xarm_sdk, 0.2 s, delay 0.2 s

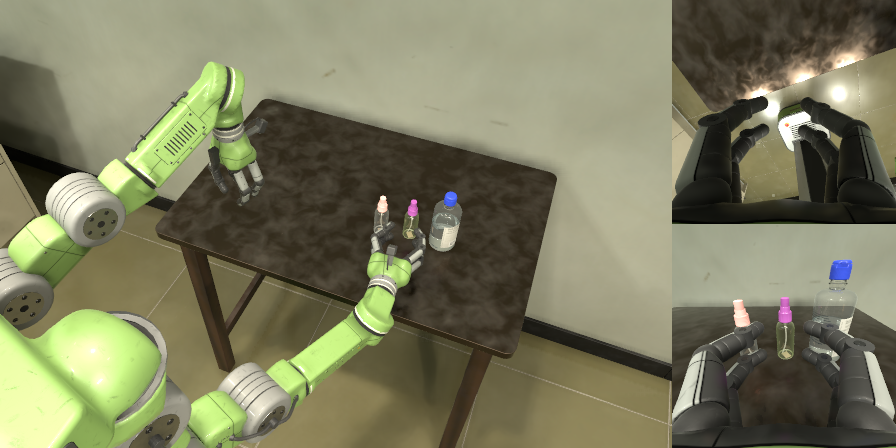R 757 -346 81, 100 5 -5, 5 -100 0, 43, tips 18 -29 146, 18 30 146, -18 30 146, -18 -29 146. L 623 -18 225, 0 0 -100, -37 -93 0, 35, tips 18 25 147, 18 -26 147, -18 -26 147, -18 26 147. Camera -89 -538 1074, 61 26 -74, 39 -92 0
right.set_servo_cartesian([756.9, -346.2, 81.3, 174.8, -86.9, 8.2])
right.set_gripper_position(290)
right.move_thumb(18.4, -29.4, 146.4)
right.move_index(18.4, 29.6, 146.5)
right.move_middle(-18.4, 29.6, 146.5)
right.move_ring(-18.4, -29.4, 146.4)
left.set_servo_cartesian([623.0, -17.9, 225.2, 179.9, -0.2, -21.5])
left.set_gripper_position(237)
left.move_thumb(18.4, 25.5, 146.8)
left.move_index(18.4, -25.7, 146.9)
left.move_middle(-18.4, -25.7, 146.9)
left.move_ring(-18.4, 25.7, 146.9)

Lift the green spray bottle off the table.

right.set_servo_cartesian([756.6, -346.9, 68.6, 174.8, -87.0, 8.3])
right.set_gripper_position(291)
right.move_thumb(18.4, -30.1, 146.2)
right.move_index(18.4, 30.1, 146.5)
right.move_middle(-18.4, 30.1, 146.5)
right.move_ring(-18.4, -30.1, 146.6)
left.set_servo_cartesian([622.7, -17.4, 211.8, 179.9, -0.2, -21.5])
left.move_index(18.4, -25.9, 147.0)
left.move_middle(-18.4, -26.0, 147.0)
left.move_ring(-18.4, 25.9, 147.1)
